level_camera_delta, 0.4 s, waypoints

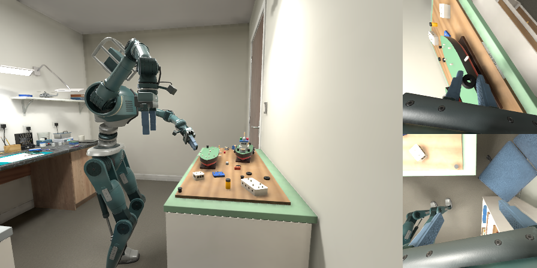R -180 65 636, 0 100 0, 7 0 -100, 110. L -40 227 1119, 48 62 -62, -18 76 62, 27. Base. Camera 330, 0 13 99, 100 0 0

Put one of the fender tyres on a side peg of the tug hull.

R500500500 L491534443520523476473
